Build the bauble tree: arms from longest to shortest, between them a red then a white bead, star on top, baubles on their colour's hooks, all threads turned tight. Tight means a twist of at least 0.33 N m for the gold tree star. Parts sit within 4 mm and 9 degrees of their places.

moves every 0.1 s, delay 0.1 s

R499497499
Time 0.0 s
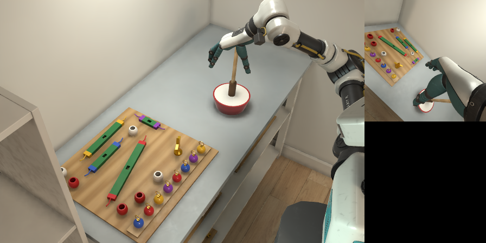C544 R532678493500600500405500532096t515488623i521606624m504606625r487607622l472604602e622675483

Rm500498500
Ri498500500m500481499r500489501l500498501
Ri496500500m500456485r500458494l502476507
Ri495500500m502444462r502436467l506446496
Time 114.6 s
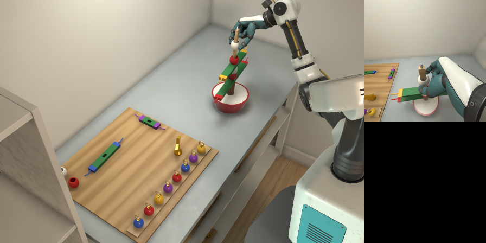C544 R545698551451579463441501581019t514523624i516570625m506545563r490543556l478542551e607704484

R501515498i500492499m500500501r500499501
R500506498t501508499i500493499
hold
hold
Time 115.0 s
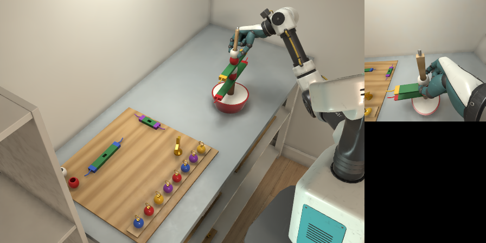C544 R546704551451579463441501581019t515523624i515570626m506545564r490542557l478542551e609706483

hold
Rt500504499i500496499
Rt500500499i500499500
Rt500498500i500502500
Rt500496500i500504500
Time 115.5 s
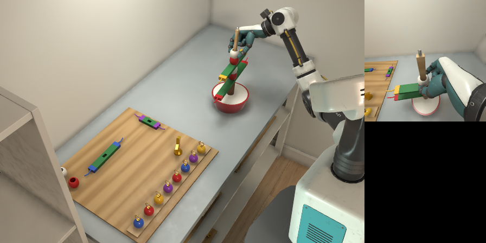C544 R546704551451579463441501581021t514522624i515570626m506545564r490542557l478542551e608706483

Rt500491501i500510500m500499503r500500502l500499501
Rt500493500m500499506r500497503l500500503
Ri500505500m500500506r500498506l500499504
Rm500500506r500500504
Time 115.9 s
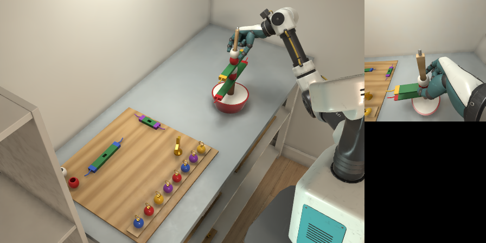C544 R545704551451579463441501581032t514514624i515580626m506544568r490541559l478541553e608706483

Rt501500500m500500505r500500503l501498505
Rr500500502l501498503
Rr500500502l501499503
Rr500500502
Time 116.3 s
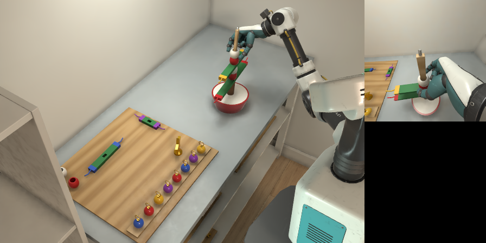C544 R545704551451579463441501581033t515514624i515580626m506544574r490540564l479539558e608706483

R503495500r500500502l500500501
R507492503l500500501
R513486508501500500500
R518481511
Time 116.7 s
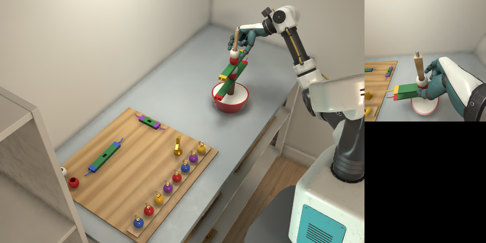C544 R548702553451579463441501581033t515514624i515580626m506544574r490540566l479539559e609703484

R517473512502502501500
R512467508503503502500
R504460502503504502500
R498452496502505501500
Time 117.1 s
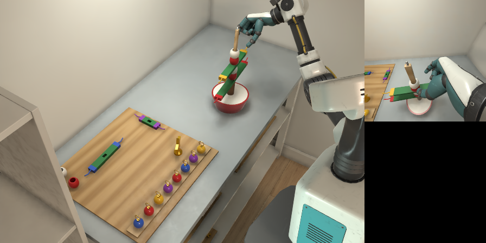C544 R553690557448579468444497583033t515514624i515580626m506544574r490540566l479539560e608696486

R492451490501505499500
R488456485499504498500
R487467484
R490478487498501499500
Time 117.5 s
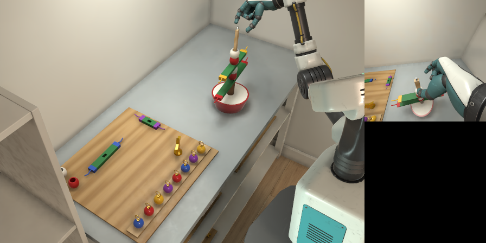C544 R549674553447580470449498586033t515514624i515580626m506544574r490540566l479539560e600689487

R495488491499501499500
R498494495
hold
hold
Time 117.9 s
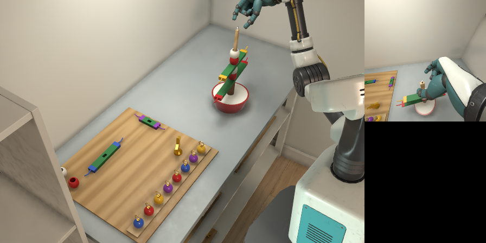C544 R547671551448580470449500586033t515514624i515580626m506544574r490540566l479539560e598688487

hold
hold
hold
R500497498
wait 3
B500500501
B502504509
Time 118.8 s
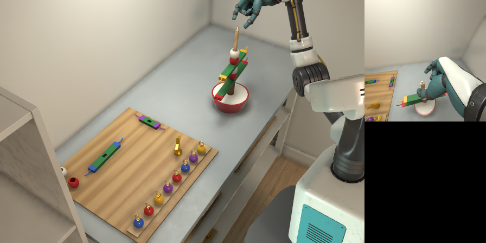C544 R547671551448580470449500586033t515514624i515580626m506544574r490540566l479539560e597687487

B505510524
B508518542
B510524556
B512528565
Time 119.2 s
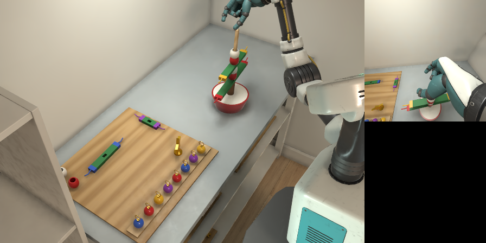C544 R527671545450580465442499582033t515514624i515580626m506544574r490540566l479539560e577687484

B513529569
R503498499 B512529569
B511527563
B509522552
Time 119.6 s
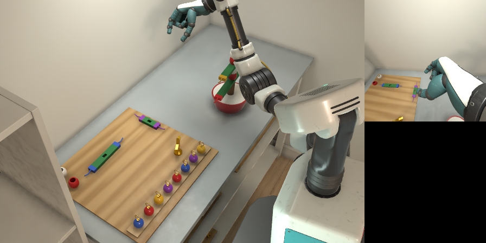C544 R480671524459580456427500568033t515514624i515580626m506544574r490540566l479539560e543687475

B507515537
B504508521
hold
hold
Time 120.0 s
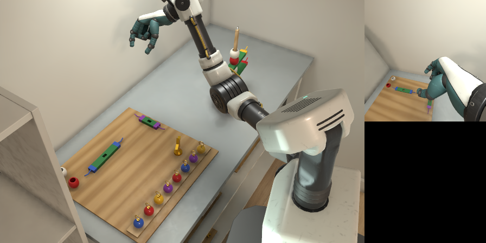C544 R460671510463580453421500561033t515514624i515580626m506544574r490540566l479539560e531687470

hold
hold
hold
hold
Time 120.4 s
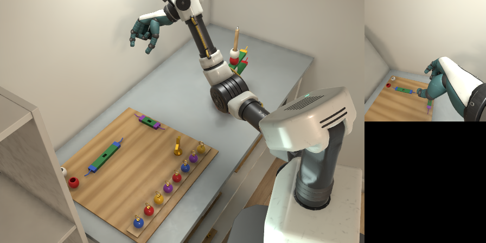C544 R461671511463580453421500561033t515514624i515580626m506544574r490540566l479539560e531687470

hold
hold
R499504496
R495512492
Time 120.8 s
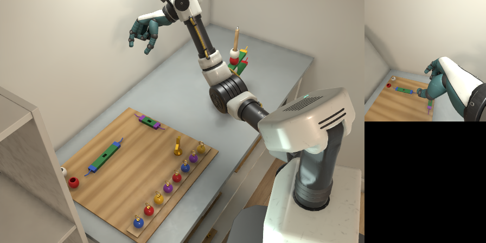C544 R460671511463580453421499561033t515514624i515580626m506544574r490540566l479539560e531688470

R490524487
R486533484500499499500
R483541481
R482545480
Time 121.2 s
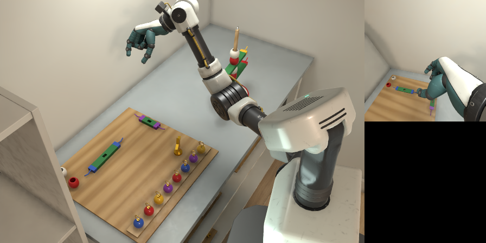C544 R456682506464580453421500561033t515514624i515580626m506544574r490540566l479539560e532699468

R482547479500499500500
R482546479501498500500
R481546479501498499500
R480546479501498499500
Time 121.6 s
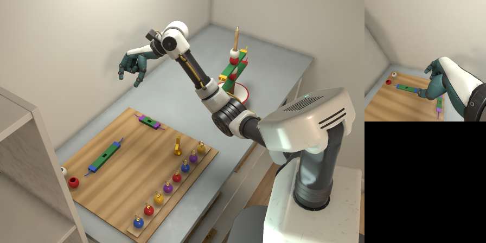C544 R448701498465581453420500559033t515514624i515580626m506544574r490540566l479539560e533712463

R480546481502498499500
R480547481502498499500
R479547481502498499500
R479546482502498499500
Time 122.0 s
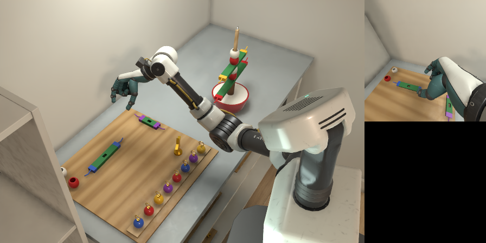C544 R440721491468582453418500557033t515514624i515580626m506544574r490540566l479539560e530721454

R479546482502498499500
R479545483503498499500
R481543484503498499500
R485537485502498499500
